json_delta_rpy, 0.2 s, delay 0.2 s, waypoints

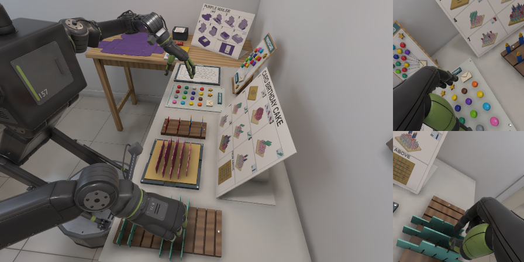R 593 -267 95, 7 13 -99, 100 2 7, 2, tips 15 34 124, 16 60 125, 6 44 74, -10 40 66, -22 39 59. L 431 326 160, -1 -1 -100, -99 -12 1, 96, tips 15 12 123, 21 -106 124, 4 -106 125, -13 -107 122, -28 -104 102. Base. Camera 667 -439 591, -13 70 -70, 97 22 5

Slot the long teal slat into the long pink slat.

{"right": {"position": {"x": 0.1, "y": -2.8, "z": -4.5}, "grip": 0.02, "thumb": {"thumb_x": 0.0, "thumb_y": -0.1, "thumb_z": 0.0}, "index": {"index_x": 0.0, "index_y": -0.4, "index_z": -0.1}, "middle": {"middle_x": -0.1, "middle_y": -0.1, "middle_z": -0.9}, "ring": {"ring_x": 0.0, "ring_y": 0.1, "ring_z": -0.4}, "little": {"little_x": 0.3, "little_y": -0.1, "little_z": -0.3}}, "left": {"position": {"x": 0.4, "y": 0.1, "z": 0.1}, "rotation": {"roll": 0.4, "pitch": -0.3, "yaw": -0.5}}, "base": {"forward": -0.3, "left": 0.5, "turn_left": 0.0}}
